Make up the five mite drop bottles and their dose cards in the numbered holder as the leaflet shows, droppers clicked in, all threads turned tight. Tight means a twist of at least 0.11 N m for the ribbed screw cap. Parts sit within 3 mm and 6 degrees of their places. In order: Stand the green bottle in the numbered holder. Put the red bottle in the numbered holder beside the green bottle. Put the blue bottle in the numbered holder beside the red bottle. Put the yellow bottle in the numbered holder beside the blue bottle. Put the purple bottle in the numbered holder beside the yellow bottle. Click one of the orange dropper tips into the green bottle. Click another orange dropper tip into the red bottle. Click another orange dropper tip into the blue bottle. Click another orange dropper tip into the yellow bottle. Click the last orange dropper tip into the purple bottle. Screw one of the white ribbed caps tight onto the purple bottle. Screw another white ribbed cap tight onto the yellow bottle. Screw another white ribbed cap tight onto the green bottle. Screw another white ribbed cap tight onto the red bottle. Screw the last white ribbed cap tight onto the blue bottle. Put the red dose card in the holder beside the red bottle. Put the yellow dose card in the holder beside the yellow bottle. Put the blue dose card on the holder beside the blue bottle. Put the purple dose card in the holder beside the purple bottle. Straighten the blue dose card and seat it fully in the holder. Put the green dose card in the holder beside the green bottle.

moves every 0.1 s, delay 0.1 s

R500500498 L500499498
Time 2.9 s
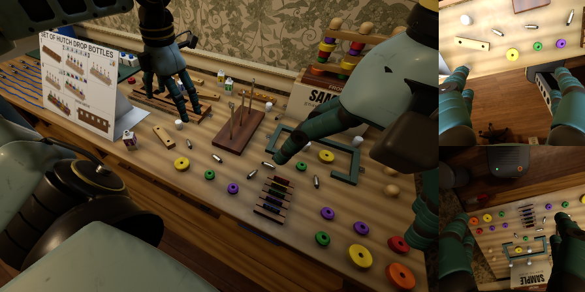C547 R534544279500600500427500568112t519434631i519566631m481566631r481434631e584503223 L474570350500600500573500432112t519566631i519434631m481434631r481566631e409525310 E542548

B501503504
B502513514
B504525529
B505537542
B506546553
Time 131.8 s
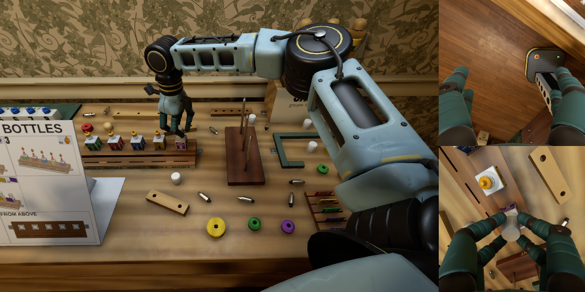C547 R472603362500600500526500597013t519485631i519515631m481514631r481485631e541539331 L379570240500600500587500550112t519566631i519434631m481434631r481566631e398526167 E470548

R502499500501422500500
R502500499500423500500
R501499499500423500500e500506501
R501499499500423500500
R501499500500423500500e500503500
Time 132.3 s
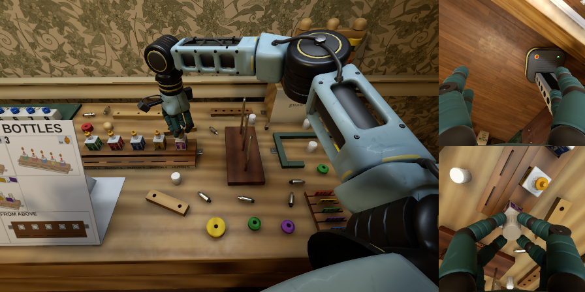C547 R472603363500600500430500571013t519485631i519515631m481514631r481485631e542541331 L379570240500600500587500550112t519566631i519434631m481434631r481566631e398526167 E470548

R501500499500423500500
R501500500500422500500
R501500499500422500500e498505501
R502500500500422500500
R501499499500423500500
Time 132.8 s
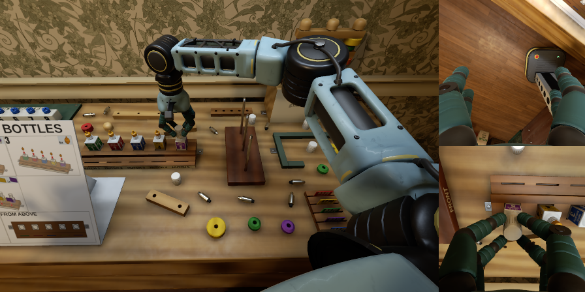C547 R472604363500600500403500475013t519485631i519515631m481514631r481485631e542543332 L379570240500600500587500550112t519566631i519434631m481434631r481566631e398526167 E470548

R501499499500423500500e499503500
R501499499500423500500
R501499500501422500500
R501500500501422500500e500503500
R502500500500422500500
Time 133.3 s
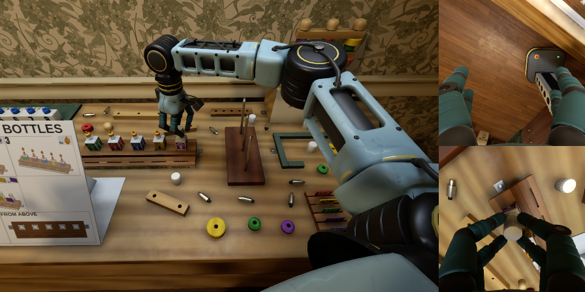C547 R472603363500600500472500404013t519485631i519515631m481514631r481485631e542545332 L379570240500600500587500550112t519566631i519434631m481434631r481566631e398526167 E470548

R502500499500423500500
R501499499500423500500t500504500i500495500m500495500r500504500e499502500
R501499499500423501500
R501499500500426500500t500504500i500495500r500504500
R502499500500445500500t500504500i500495500m500495500r500504500
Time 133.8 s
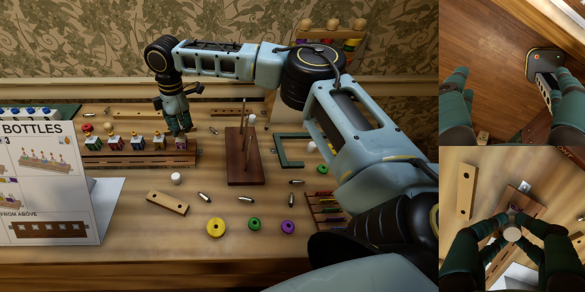C547 R472603363500600500568500427005t519489631i519511631m481510631r481488631e542546332 L379570240500600500587500550112t519566631i519434631m481434631r481566631e398526167 E470548

Rt500504500i500495500m500495500r500504500
R502500499t500504500i500495500m500495500r500504500
Rt500504500i500496500r500505500
R501500499t500502499i500495498m500495498r500505498
Rt500508496i500486493m500486493r500514493
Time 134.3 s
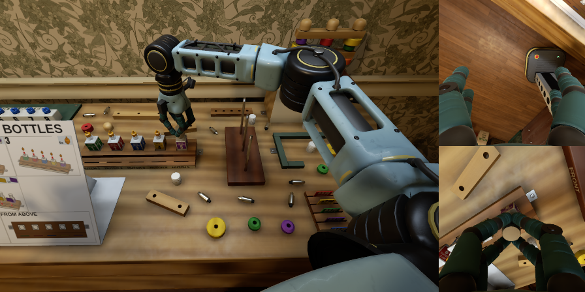C547 R472603363500600500586500448000t519493631i519507632m481506631r481492632e542547332 L379570240500600500587500550112t519566631i519434631m481434631r481566631e398526167 E470548

R501500500500504501500t500514493i500478487m500478488r500521488
R501500500500523501500t500515493i500477487m500478487r500522488e498496500
R501499499500546501500t500510496i500484492m500485492r500515493
R501499499500564500500m500485492
R501500499500573500500t499511495i500482490m500483491r500517491e499496499
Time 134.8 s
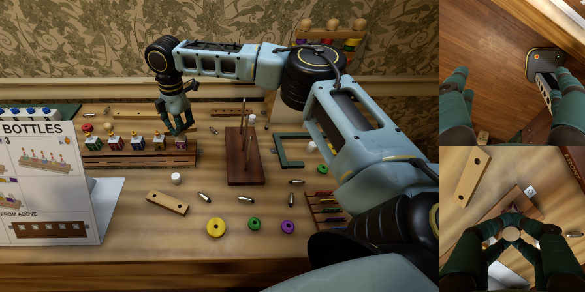C547 R472603362499600500562500421000t519494631i519505631m481504631r481493631e543546332 L379570240500600500587500550112t519566631i519434631m481434631r481566631e398526167 E470548

R501500500500576500500t499512493i500480488m500481489r500520489
R501500500500578500500t500514493i500478487m500479488r500522488
R501500500500578500500e498497499
R501500500499578500500t500513493
R501500499499578500500
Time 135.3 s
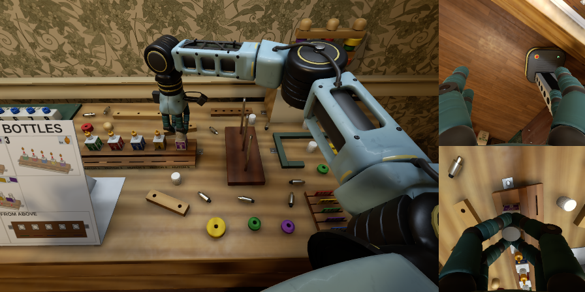C547 R471603363500600501464500407000t519495630i519505631m481504631r481494631e542544332 L379570240500600500587500550112t519566631i519434631m481434631r481566631e398526167 E470548

R502500499499578501500e499497500
R502500499500578500500
R502499500500578500500
R501499500500578500500e497496499
R501500500500578501500
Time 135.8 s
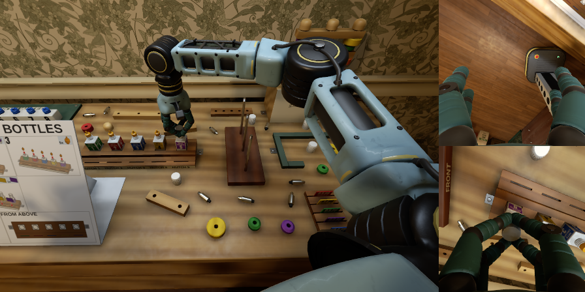C547 R472604363500600500401500484000t519495630i519505631m481505631r481494631e542543332 L379570240500600500587500550112t519566631i519434631m481434631r481566631e398526167 E470548

R501500500500578501500e498494499
R502500499500578501500
R502500499499578501500
R501499499499578501500e498495499
R501500500499578500500
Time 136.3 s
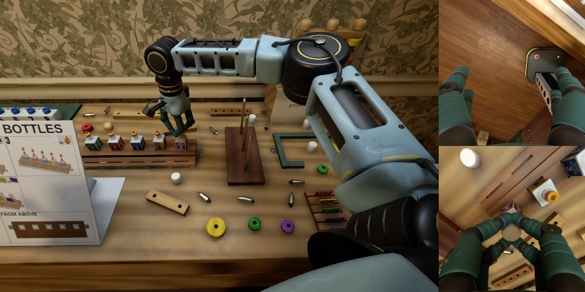C547 R472604362499600500437499577000t519495630i519505631m481505631r481494631e542542331 L379570240500600500587500550112t519566631i519434631m481434631r481566631e398526167 E470548

R501499500500578500500
R502499499500578500500e499493498
R502499499500579500500
R502499499500579500500
R501500499500578501500e497495499
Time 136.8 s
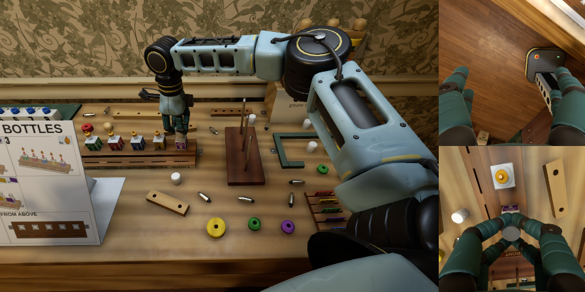C547 R472604362500600500536500593000t519495630i519505631m481505631r481494631e541539331 L379570240500600500587500550112t519566631i519434631m481434631r481566631e398526167 E470548

R501500500500578501500
R501500500500578501500e497493498
R501500500499578500500
R501499500500574500500r500521488
R501499499500553500500t500508496i500485492m500486492r500514492
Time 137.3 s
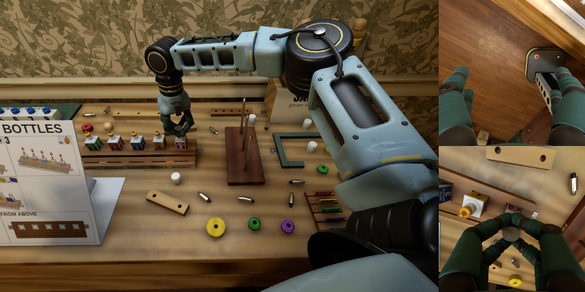C547 R471604363499600500599500517000t519495630i519505631m481505631r481494631e541537330 L379570240500600500587500550112t519566631i519434631m481434631r481566631e398526167 E470548

R501499499500525500500t500498499i500498497m500499497r500502497
R502500499500487500500t500492501i500508500m500509500r500493500e499500500
R502500500500456500500t499492501i500509501m500509501r500492501
R502499500501436500500i500508501
R502499500501427500500r500495501e500506502
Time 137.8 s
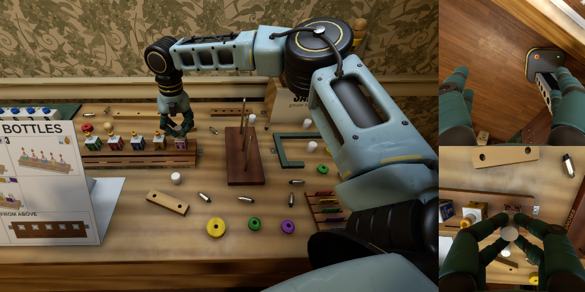C547 R472604363500600500596500528010t518487631i519512631m481513631r481487631e541537330 L379570240500600500587500550112t519566631i519434631m481434631r481566631e398526167 E470548

R501499499500424500500t500499500m500502500r500498500
R501500499500423500500
R501500499500423500500e500506501
R501500500500423500500
R502500500501422500500
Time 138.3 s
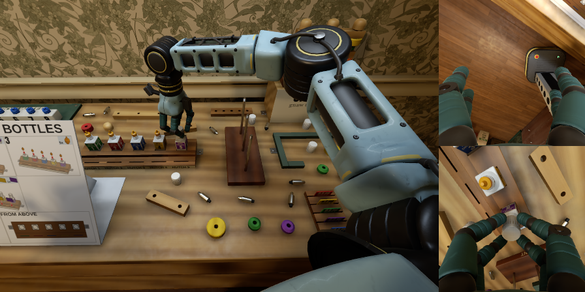C547 R471604362500600500526500597013t518486631i519514631m481514631r481486631e541540331 L379570240500600500587500550112t519566631i519434631m481434631r481566631e398526167 E470548

R502500500500422500500e500505501
R502499499500422500500
R501499500500423500500
R501499499500423500500e500503500
R501500499500423500500
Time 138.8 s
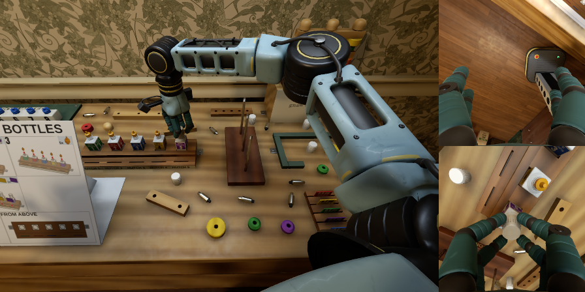C547 R472604363500600500430500571013t518486631i519514631m481514631r481485631e542542331 L379570240500600500587500550112t519566631i519434631m481434631r481566631e398526167 E470548

R501500499501422500500
R501500500501422500500
R501499500501422500500e498504501
R502499500500423500500
R501499499500423500500
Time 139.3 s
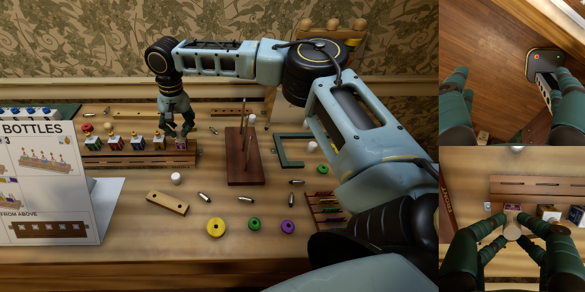C547 R472604363499600500403500475013t518486631i519514631m481514631r481485631e542543332 L379570240500600500587500550112t519566631i519434631m481434631r481566631e398526167 E470548

R501500499500423500500e499503500
R501500499501423500500
R501500499501422500500
R501499499501422500500
R502499500501422500500e500502500
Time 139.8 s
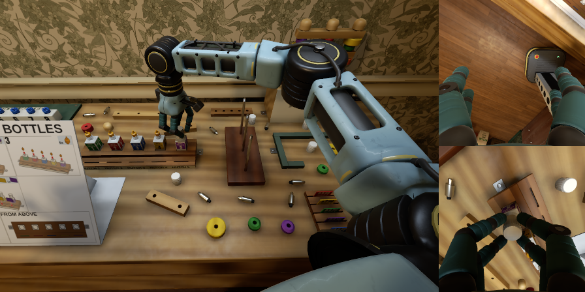C547 R471604362499600500472500404013t518486631i519514631m481514631r481485631e542545332 L379570240500600500587500550112t519566631i519434631m481434631r481566631e398526167 E470548

R502499500501423500500
R502499500501423500500t500505500i500495500m500495500r500504500
R501499499501423500500
R501500499501426500500t500505500i500495500m500495500r500504500e499501500
R501500500501445500500t500505500i500495500m500495500r500505500
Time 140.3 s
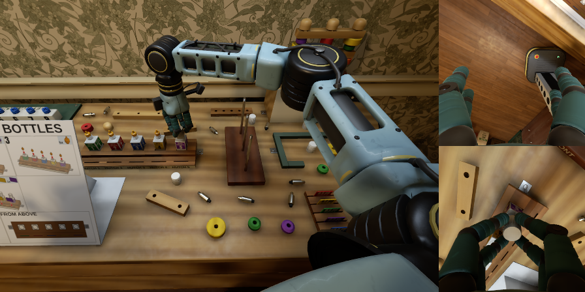C547 R471604362499600500568501427004t518490631i519510631m481510631r481489631e543546332 L379570240500600500587500550112t519566631i519434631m481434631r481566631e398526167 E470548

Rt500505500i500495500m500495500
Rt500504500i500495500m500495500r500505500
R502499499500496500500t500501500i500498500m500498500r500503500
Rt500505497i500491496m500492496r500508496
Rt500513494i500481490m500482491r500517491
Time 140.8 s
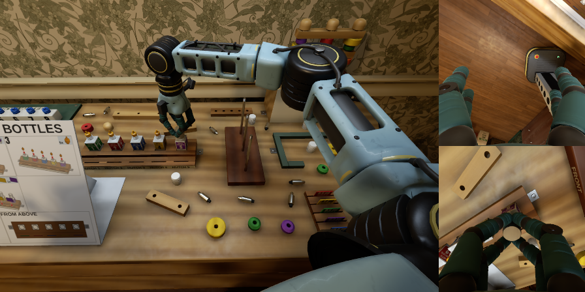C547 R472604362499600500586501449000t518494631i519507632m481507631r481493631e543546332 L379570240500600500587500550112t519566631i519434631m481434631r481566631e398526167 E470548

R501500500t500512494m500483491
R501500500500504500500i500483491
R501500500500523500500m500484491r500516492
R501500500499546499500t500511495i500482491m500483491
R502500499499564499500r500517492
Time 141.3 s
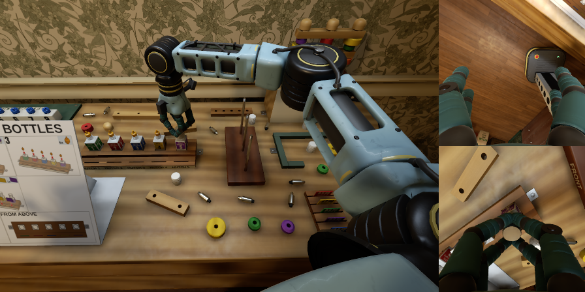C547 R472604363500600500575500434000t519495631i519506631m481505631r481494630e542546332 L379570240500600500587500550112t519566631i519434631m481434631r481566631e398526167 E470548

R502500499499573500500t500513493i500480489m500481489r500519490e497497500
R502500499500576500500t500515492i500478487m500479487r500521488
R501499500500578500500
R501499500500578500500e498495499
R501499500500578500500
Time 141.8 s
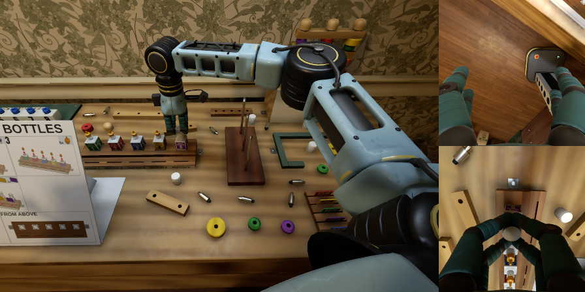C547 R472604363500600500484500401000t519495630i519506631m481505631r481494630e542545332 L379570240500600500587500550112t519566631i519434631m481434631r481566631e398526167 E470548

R501500500500578500500
R501500499500578500500
R501500499500578500500e498497499
R502500499500578500500
R502499499500578500500
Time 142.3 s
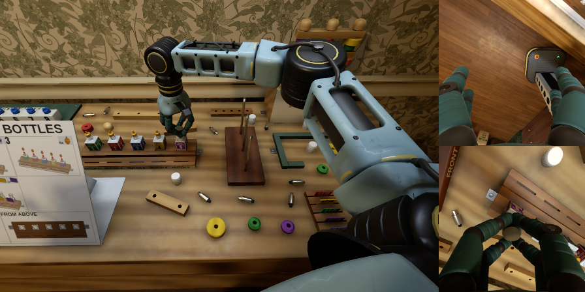C547 R472604363500600500407500464000t519495630i519506631m481505631r481494630e542544332 L379570240500600500587500550112t519566631i519434631m481434631r481566631e398526167 E470548

R502499500500578500500e498495499
R501500500500578500500
R501500500500578500500
R501500499500578500500e497496499
R502499500500578500500
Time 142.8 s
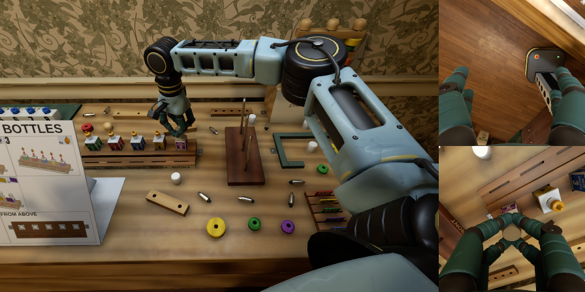C547 R472604363500600500422501562000t519495630i519506631m481505631r481494630e541542332 L379570240500600500587500550112t519566631i519434631m481434631r481566631e398526167 E470548

R502499500500579500500e497494499
R502499500500579500500
R501500499500578500500e498493498
R502500499501578500500
R501499499501578500500
